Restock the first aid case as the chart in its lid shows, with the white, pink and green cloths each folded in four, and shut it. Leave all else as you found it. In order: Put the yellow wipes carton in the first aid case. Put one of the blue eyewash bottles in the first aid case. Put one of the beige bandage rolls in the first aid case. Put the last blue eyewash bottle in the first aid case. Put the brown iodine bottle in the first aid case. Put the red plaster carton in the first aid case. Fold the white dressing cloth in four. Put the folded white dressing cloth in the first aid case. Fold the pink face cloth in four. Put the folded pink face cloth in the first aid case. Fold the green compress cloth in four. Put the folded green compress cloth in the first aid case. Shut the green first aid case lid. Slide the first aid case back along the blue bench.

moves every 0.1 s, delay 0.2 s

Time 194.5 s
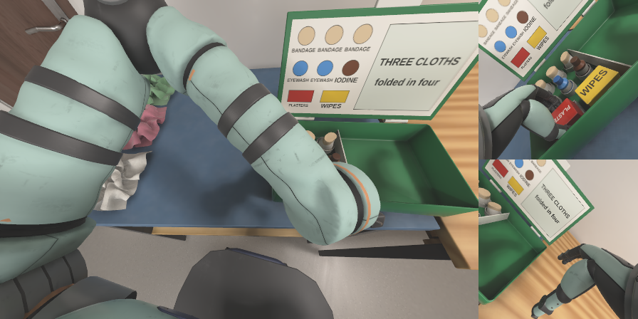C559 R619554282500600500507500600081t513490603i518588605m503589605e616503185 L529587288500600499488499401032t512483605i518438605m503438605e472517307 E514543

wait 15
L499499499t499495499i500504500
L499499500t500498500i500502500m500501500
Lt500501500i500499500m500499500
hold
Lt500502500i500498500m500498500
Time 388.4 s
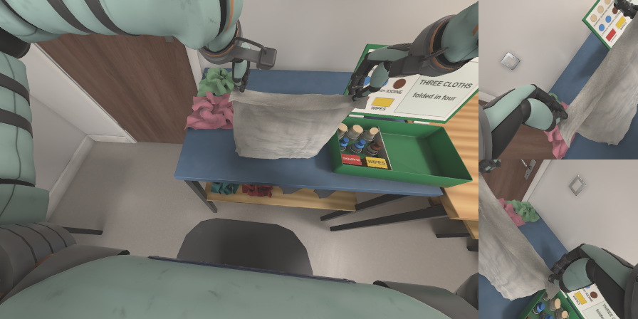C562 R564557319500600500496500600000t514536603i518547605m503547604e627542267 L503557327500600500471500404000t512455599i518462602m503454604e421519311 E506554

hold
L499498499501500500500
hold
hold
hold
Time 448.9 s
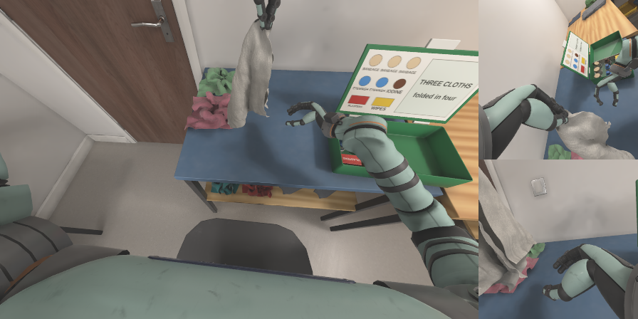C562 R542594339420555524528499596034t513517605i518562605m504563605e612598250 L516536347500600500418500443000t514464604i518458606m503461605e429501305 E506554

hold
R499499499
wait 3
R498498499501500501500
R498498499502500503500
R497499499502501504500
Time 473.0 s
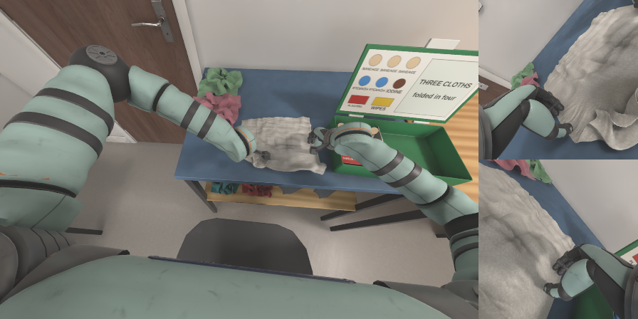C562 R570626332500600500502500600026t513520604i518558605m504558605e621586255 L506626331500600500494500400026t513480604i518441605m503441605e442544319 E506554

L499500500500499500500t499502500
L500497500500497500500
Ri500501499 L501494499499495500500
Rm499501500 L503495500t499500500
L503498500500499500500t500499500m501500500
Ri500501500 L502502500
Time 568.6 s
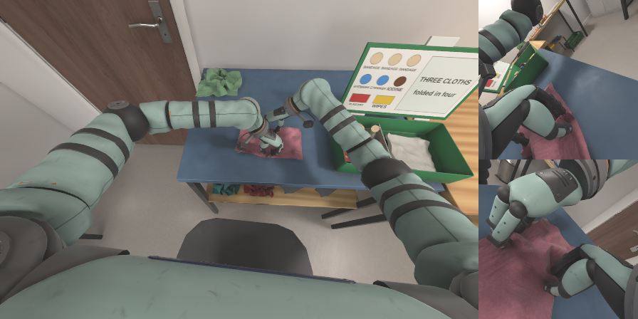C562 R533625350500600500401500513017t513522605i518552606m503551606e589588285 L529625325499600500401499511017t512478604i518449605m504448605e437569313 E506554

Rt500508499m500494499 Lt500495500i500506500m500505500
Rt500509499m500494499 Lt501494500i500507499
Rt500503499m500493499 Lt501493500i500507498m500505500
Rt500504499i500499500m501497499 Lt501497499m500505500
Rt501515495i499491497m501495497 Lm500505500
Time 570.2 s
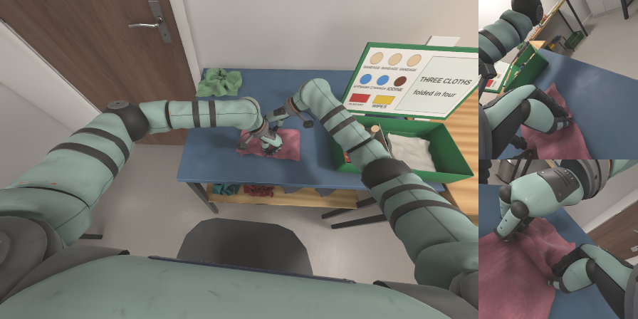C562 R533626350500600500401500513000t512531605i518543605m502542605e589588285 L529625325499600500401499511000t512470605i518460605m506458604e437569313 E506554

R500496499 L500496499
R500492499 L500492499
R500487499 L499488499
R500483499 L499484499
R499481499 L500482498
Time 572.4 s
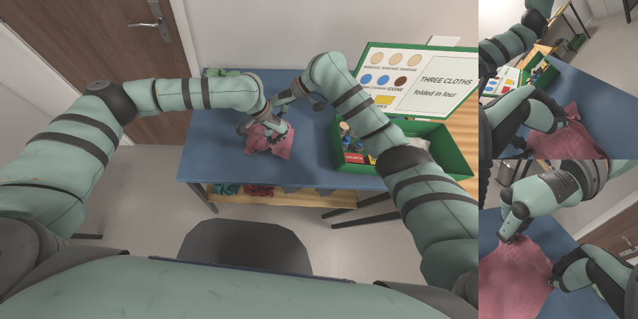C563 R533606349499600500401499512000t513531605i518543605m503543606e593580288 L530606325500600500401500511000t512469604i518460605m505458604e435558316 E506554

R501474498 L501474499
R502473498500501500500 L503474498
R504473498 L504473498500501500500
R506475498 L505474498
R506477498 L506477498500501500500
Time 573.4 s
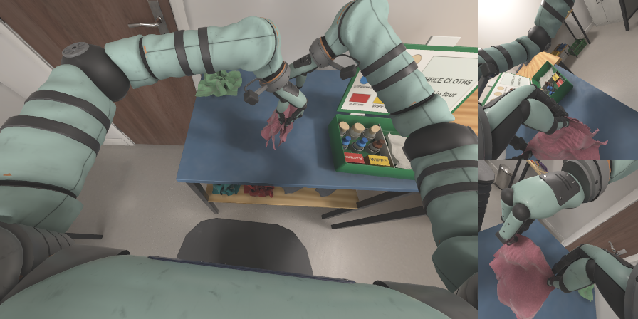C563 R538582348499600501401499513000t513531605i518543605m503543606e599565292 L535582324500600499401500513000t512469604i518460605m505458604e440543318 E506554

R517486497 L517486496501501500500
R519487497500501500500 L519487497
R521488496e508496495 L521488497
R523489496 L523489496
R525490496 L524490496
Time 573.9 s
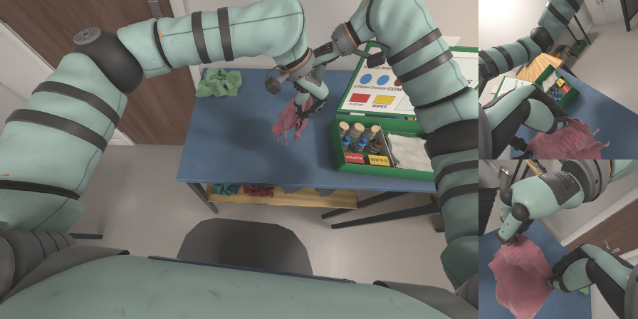C563 R548575347499600501401499514000t513531605i518543605m503543606e604561289 L544575323499600500401499514000t512469604i518460605m505458604e449538318 E506554

R526492496 L526492496
R527493496 L527493496
R524495496 L524494496
R520496497 L520496496500501499500
R515497498 L514498497
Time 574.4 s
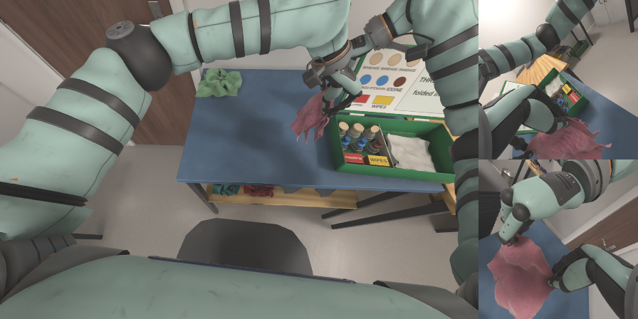C562 R562572346499600501401499514000t513531605i518543605m503543606e611558285 L559571322499600500401499514000t512469604i518460605m505458604e463536315 E506554

R509498498 L509499498
R503498498
L500498498
hold
hold
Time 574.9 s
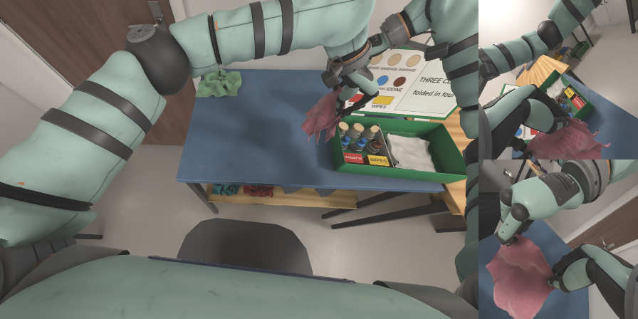C562 R568571345499600501401499514000t513531605i518543605m503543606e614557282 L565571321500600499401500515000t512469604i518460605m505458604e471536313 E506554

hold
hold
hold
hold
hold
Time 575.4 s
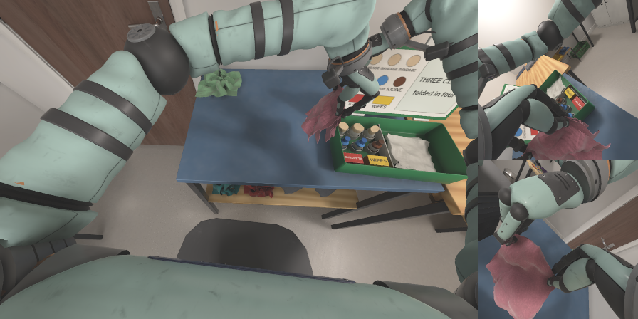C562 R568571345499600501401499514000t513531605i518543605m503543606e614557282 L565571321500600499401500515000t512469604i518460605m505458604e471536313 E506554

hold
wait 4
B500495500
B500487500
B500478501
B500470501
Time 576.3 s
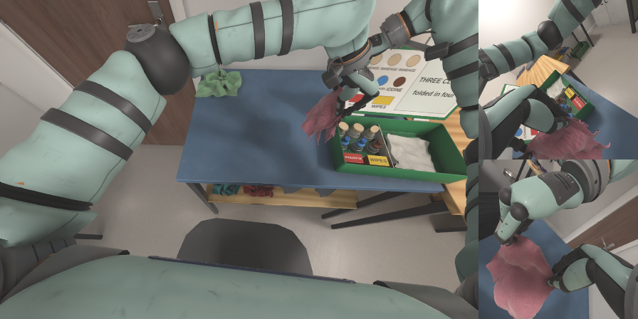C562 R569571345499600500401499514000t513531605i518543605m503543606e615557282 L565571321500600499401500515000t512469604i518460605m505458604e472536313 E506554

B500462500
B500456500
B500449501
B499444501
B499439501
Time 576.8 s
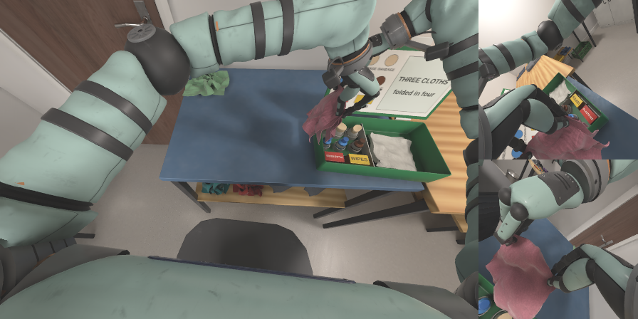C562 R569571345499600500401499514000t513531605i518543605m503543606e615557282 L565571321500600499401500515000t512469604i518460605m505458604e472536313 E506554

B500436501
B500433501
B500431501
B500431501
B499432501
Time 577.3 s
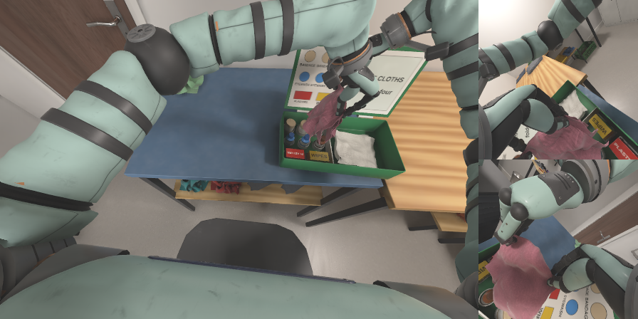C562 R569571345499600501401499514000t513531605i518543605m503543606e614557282 L565571321500600500401500515000t512469604i518460605m505458604e472536313 E506554

B499433501
R498498498 B500436501
B500440501
B500445501
B500451501
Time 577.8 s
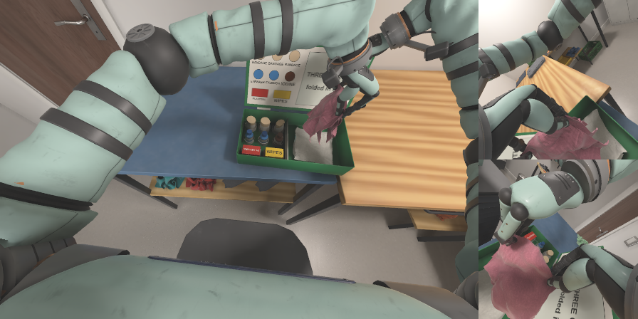C562 R568571345499600501401499514000t513531605i518543605m503543606e614557282 L565571321500600500401500515000t512469604i518460605m505458604e470536313 E506554

B500457500
B500464500
B500472501
B499481501
B499489500
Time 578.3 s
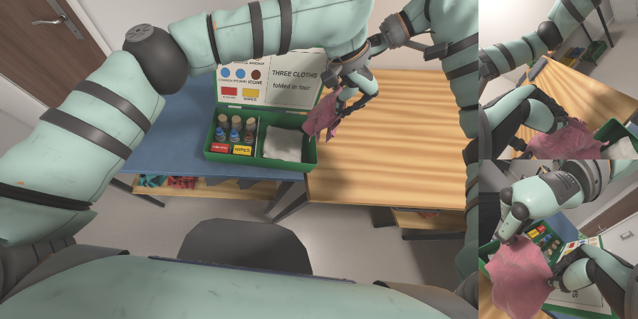C562 R568571345499600501401499514000t513531605i518543605m503543606e613557282 L564571321500600500401500515000t512469604i518460605m505458604e469536313 E506554

hold
hold
hold
hold
hold
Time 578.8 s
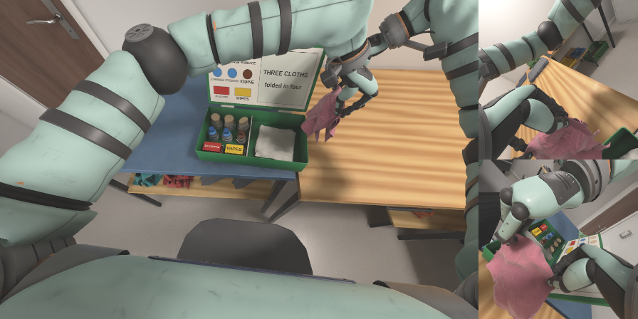C562 R568571345499600501401499514000t513531605i518543605m503543606e614557282 L564571321500600499401500515000t512469604i518460605m505458604e470536313 E506554

hold
hold
hold
hold
hold
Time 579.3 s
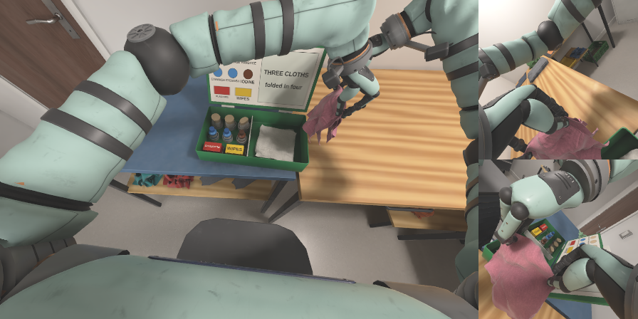C562 R569571345499600501401499514000t513531605i518543605m503543606e614557282 L565571321500600499401500515000t512469604i518460605m505458604e471536313 E506554

hold
hold
hold
R500498498 L499499498
R504499496 L504499496
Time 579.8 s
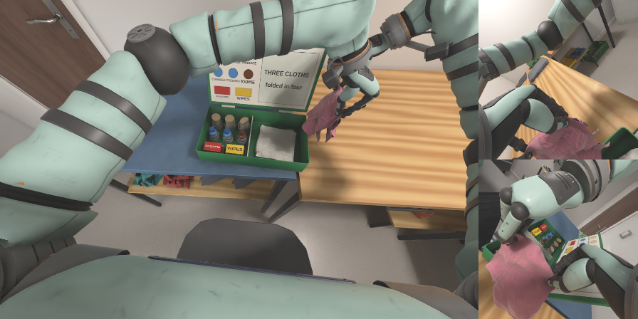C562 R569571345499600501401499514000t513531605i518543605m503543606e614557282 L565571321500600499401500515000t512469604i518460605m505458604e471536313 E506554

R509501494 L509501494
R515503492 L514503492
R518505491500501499500 L518505491
R517508491 L517508491
R513510492 L513511492
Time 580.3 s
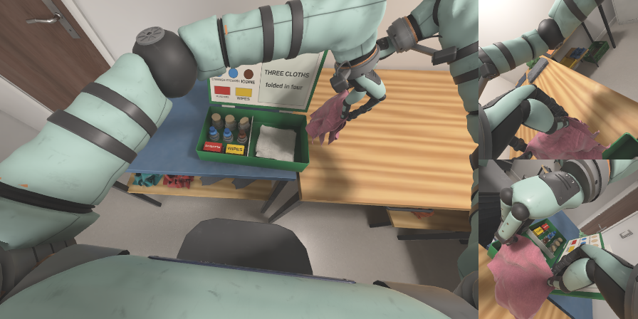C562 R573572343499600501401499514000t513531605i518543605m503543606e617557279 L569572319500600499401500515000t512469604i518460605m505458604e475536311 E506554

R507512495 L507513494501500499500
R502515498 L502515497
R500519499 L500518498
R499521499 L499521499
R498519499 L497519499
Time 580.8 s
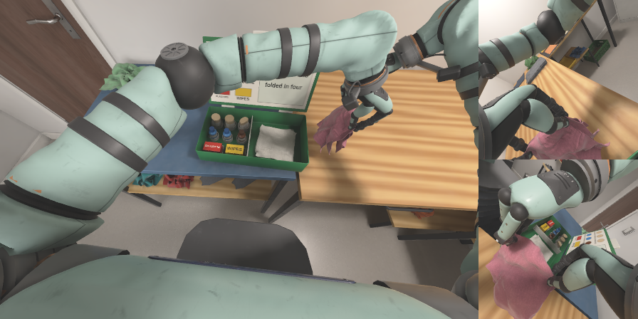C562 R579580340500600501401500515000t513531605i518543605m503543606e620561274 L576580316500600500401500515000t512469604i518460605m505458604e481540309 E506554

R495515499 L495516499
R487512500 L487512500
R480509502 L480509502
R477507502 L476507503
R476506502 L475506502e479502509
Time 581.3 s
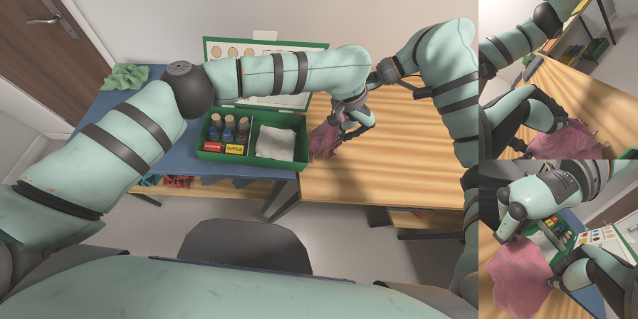C562 R577590341500600500401500515000t513531605i518543605m503543606e618568273 L573590316500600500401500515000t512469604i518460605m505458604e478546310 E506554

R476504502500501500500 L477504502
R478502502 L478503502
R478502502500500500500 L478502502
R477502502e486508509 L477502502
R477503502 L477504502
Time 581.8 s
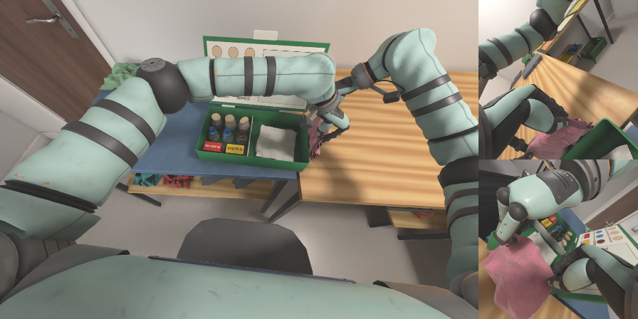C562 R565594342500600500401500516000t513531605i518543605m503543606e614571277 L561594318501600500401501515000t512469604i518460605m505458604e466548315 E506554

R478505501 L478505501
R480507501 L480507501
R481508502 L480508502
R480509502 L480509502
R480510501 L481510502
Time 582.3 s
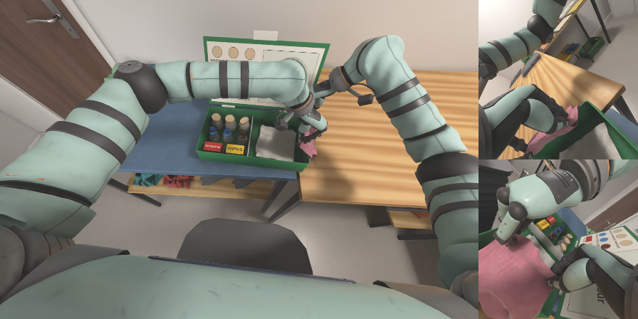C562 R554597344500600500401500515000t513531605i518543605m503543606e608575281 L550597320501600500401501515000t512469604i518460605m505458604e455550317 E506554

R482511501 L482512501500500501500
R483512501501500501500 L482512501
R484513501 L483513501500500501500
R484514501500500501500 L485514501
R484515501 L484515501500500501500
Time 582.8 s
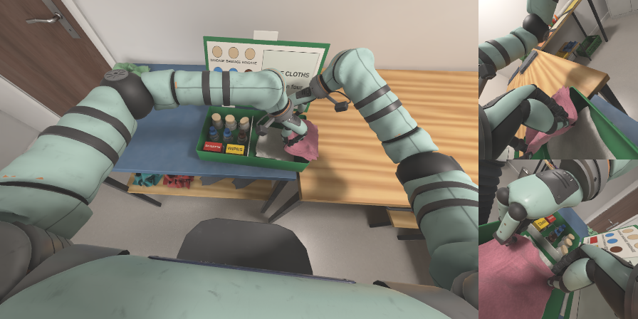C562 R544604345500600500401500515000t513531605i518543605m503543606e601579283 L540604321500600500401500515000t512469604i518460605m505458604e445554317 E506554

R484514501 L484515501
R485514501501500501500 L484514501500500501500
R484514501 L484514501500500502500
R484513501500500501500 L485514501
R484512501500500502500 L485513501500500501500
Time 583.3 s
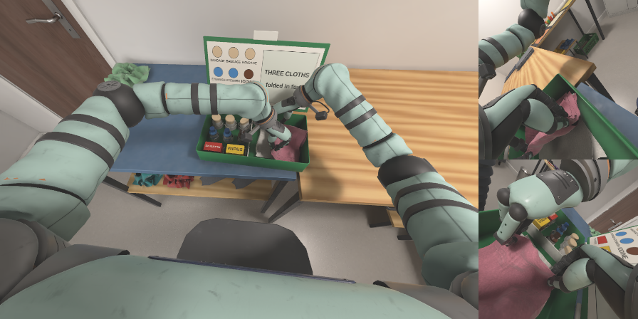C562 R535613347498600500401498515000t513531605i518543605m503543606e595584284 L532613322498600500401498515000t512469604i518460605m505458604e438560316 E506554

R486511501 L486510501500500501500
R488508500501500501500 L488508501500500502500
R491505500501500501500 L491505500
R494502500 L494503500
R497500499
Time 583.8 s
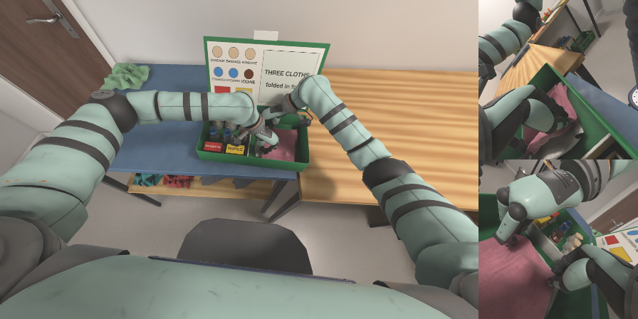C562 R528620348496600500401496515000t513531605i518543605m503543606e589588285 L524620324496600500401496515000t512469604i518460605m505458604e433563314 E506554

L499499499
hold
hold
Rt504530485 L499499499501500500500
R499498499t503522490i499490495m500494496 L498499499t503479491i499511495m499502498
R498498499t501504497i500504499m500506498 L498499499t502496497i500495499m499492500
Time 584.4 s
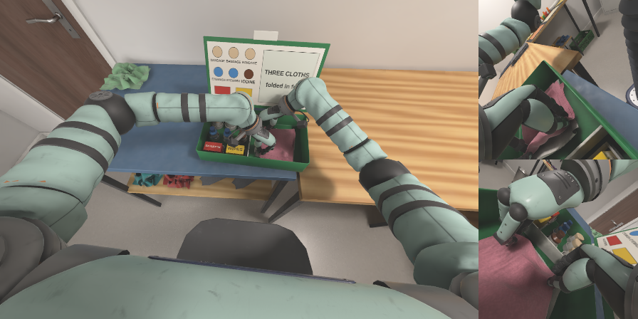C562 R526621348495600501401495515000t513531605i518543605m503543606e588589285 L522621324495600501401495515000t512469604i518460605m505458604e432563314 E506554

R497498499t500491500i500513501m500511499 L497498499t501508500i501485501m499488501
R497498500t500488500i499514501m501513500 L497498499t503511500i502483501m499485501
Rt500487501i499512501m501512501 L498498499t502512501i502484500
R498497499t500494500i500505500m500506500 L498497499t500506501i501493500
R498496498i500501500m500502500 L499496499i500499499m500499500
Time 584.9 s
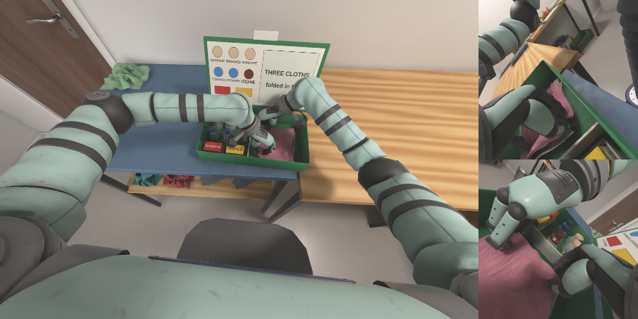C562 R525621348495600501401495515018t513524604i518555605m503554605e587588285 L521621324495600501401495515018t513476604i517445606m503445605e431563314 E506554

R499495499 L500495499i500501500
R500493499 L500493499t500499500
R501490499 L500490499i500501500
R502487499 L501487499
R503483498e501496502 L503484499
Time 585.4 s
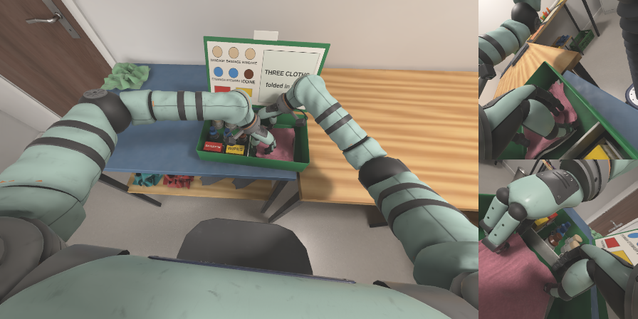C562 R524619348495600501401495515025t513521604i518558605m504558605e587588286 L521619324495600501401495515025t513480605i518442605m503442605e430562314 E506554

R504481498 L504482498
R502487499 L502487498
hold
R500499499
hold
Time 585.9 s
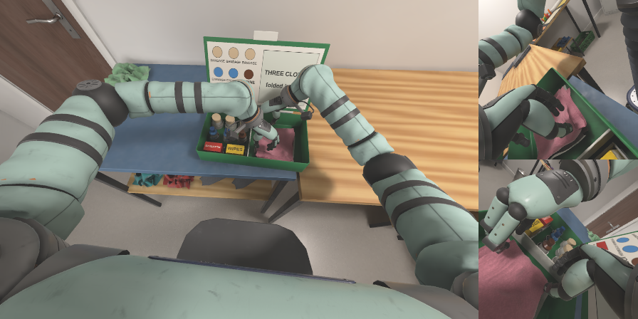C562 R526612348495600501401495515025t513520604i518558605m504558605e589585287 L522612324495600501401495515024t513479605i518442605m503442605e431558315 E506554

hold
hold
R500498498
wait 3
R500492499500501500500 L500491499500499500500
R501484498 L500484499500498500500t500501499i500499500m500499500
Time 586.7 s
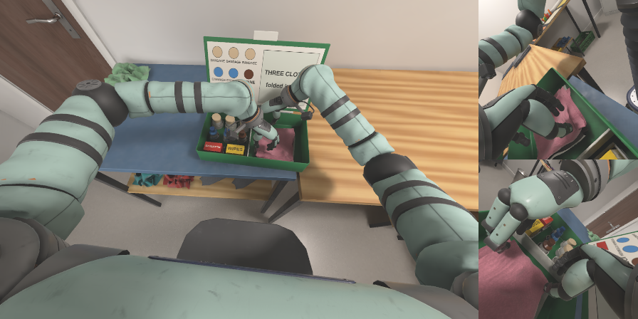C562 R526612348495600501401495515025t513520604i518558605m504558605e589585287 L522612324495600501401495515024t513479605i518442605m503442605e431558315 E506554

R501478497500501499500 L499478499500498499500
R501475497500502499500 L498475499499496499500t500501500
R503477496500503499500 L493476501500493499500
R505479494500504499500 L487478503500490498500
R506482492499505499500 L479480506500488498500
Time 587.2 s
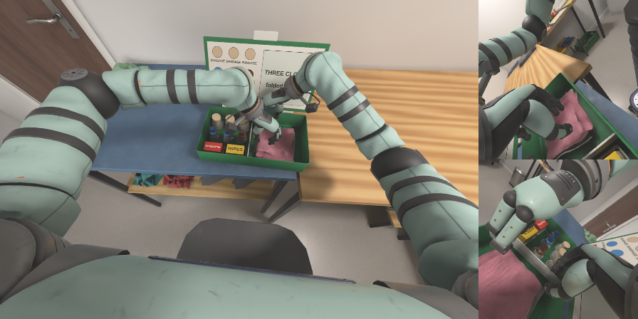C562 R527603347497600501402496518025t513520604i518558605m504558605e591581288 L521602324496600500401496510026t513480604i518442605m503442605e429552316 E506554

R507485491499505498500 L472483509500487498500
R506488491500505498500 L469488511500487498500
R504491491500505499500 L469492512500487499500
R503494492499505500500 L472495513500487500500
R503496494499505500500 L475497515500486500500
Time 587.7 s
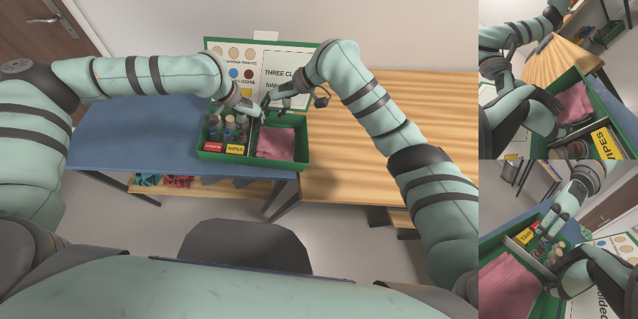C562 R530595343499600501404499527025t513520604i518558605m504558605e597577288 L508594329500600500401500486026t513480605i518442605m503442605e416546312 E506554

R502497495500506500500 L476498516500486500500
R501497494500506500500 L476499517500486501500
R501497495500505500500 L480498516500488501500
R501498496500504500500 L484498513500490500500
L488499510500493500500
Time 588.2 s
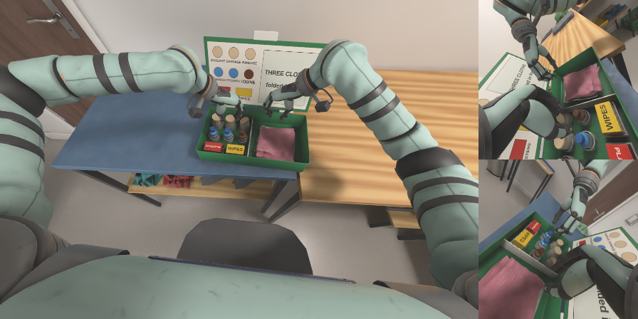C562 R531594340500600500407500538025t513520604i518558605m504558605e601576286 L494593338500600500408500461026t513480605i518442605m503442605e405543306 E506554

R500498498500501500500 L492499507500495500500
R500498498500501500500 L496499503
hold
hold
hold
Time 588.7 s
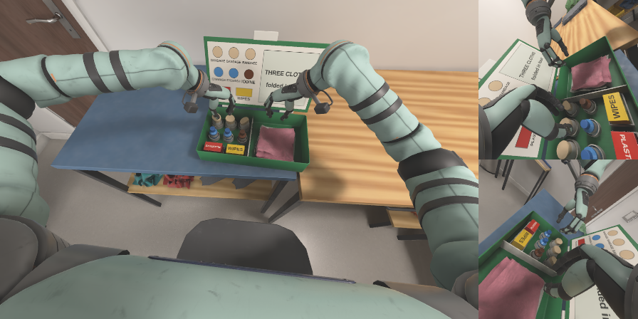C562 R532594340500600500409500541025t513520604i518558605m504558605e602576285 L490594343500600499412500452026t513480605i518442605m503442605e402542304 E506554

hold
hold
L501498498
L502498498
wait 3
B500502500
B500506500
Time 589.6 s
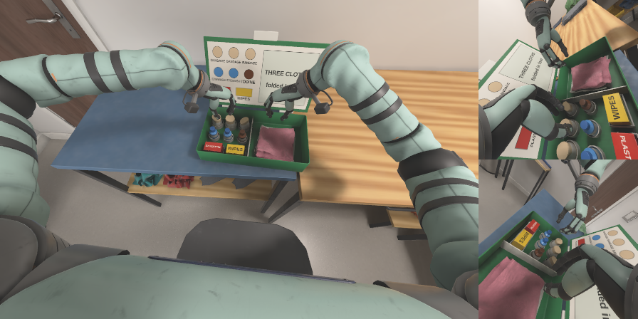C562 R532593340500600500409500541025t513520604i518558605m504558605e602576285 L490593343500600500412500452026t513480605i518442605m503442605e402542304 E506554

B501513500
B502520500
B502527500
B502534500
B503540500
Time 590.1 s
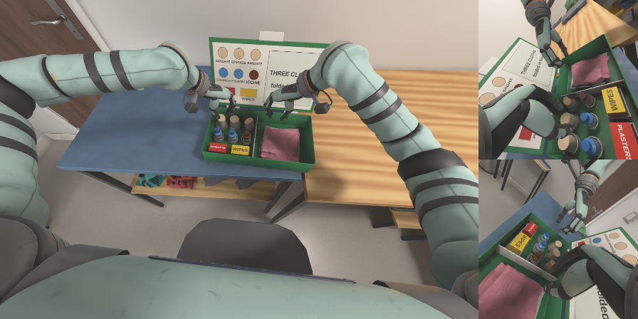C562 R531594340499600500409499541025t513520604i518558605m504558605e602576285 L490593343500600500412500452026t513480605i518442605m503442605e402542304 E506554

B503546500
B503551500
B504555500
B504559500
B504563500
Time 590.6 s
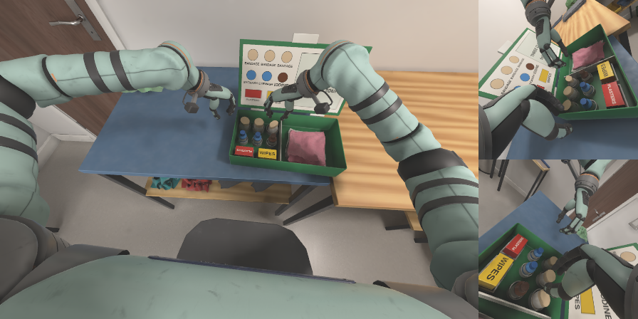C562 R531594340499600500409499541025t513520604i518558605m504558605e604576284 L490593343500600500412500452026t513480605i518442605m503442605e404542304 E506554

B505566500
B505569500
B505570500
B505571500
B505571500
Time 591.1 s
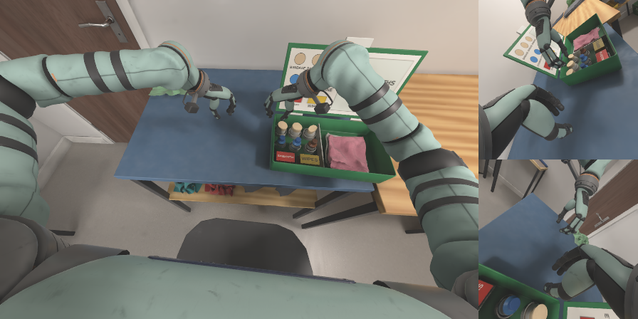C562 R532594340500600500409500541025t513520604i518558605m504558605e606576284 L490593343500600499412500452026t513480605i518442605m503442605e405542304 E506554

B504570500
B504569500
B505568500
B505564500
B504561500
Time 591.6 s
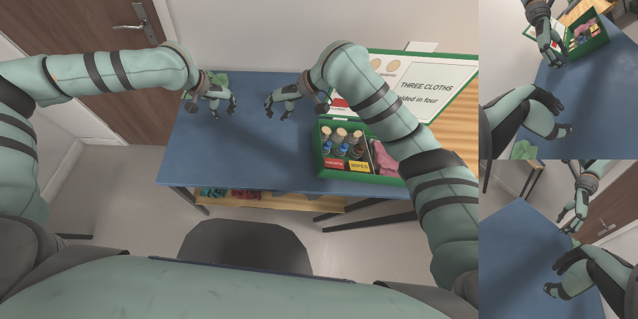C562 R532593340500600500409500541025t513520604i518558605m504558605e606576284 L490593343500600500412500452026t513480605i518442605m503442605e406542304 E506554

B504557500
B504553500
B503548500
B502542500
B502536500
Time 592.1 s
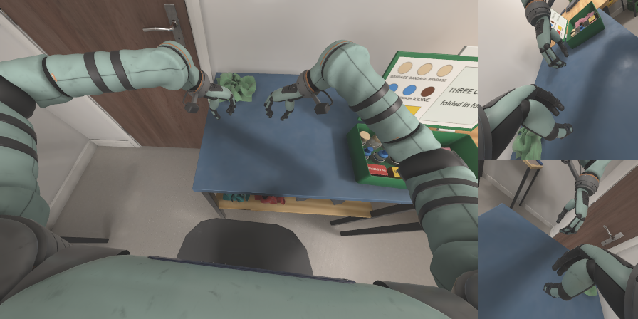C562 R532593339500600500409500541025t513520604i518558605m504558605e606576284 L490593343500600499412500452026t513480605i518442605m503442605e405542304 E506554

B502530500
B502524500
B501517500
B501510500
hold
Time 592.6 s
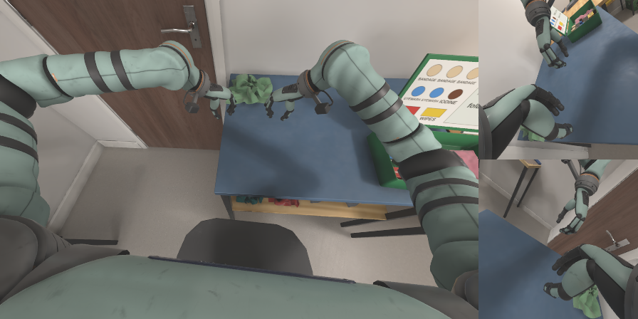C562 R532593340500600500409500541025t513520604i518558605m504558605e604576284 L491593343500600499412500452026t513480605i518442605m503442605e404542304 E506554

hold
hold
R500498499 L500498499
R498497499e500501503 Le500502501
Re501503505 L499498499e500504502
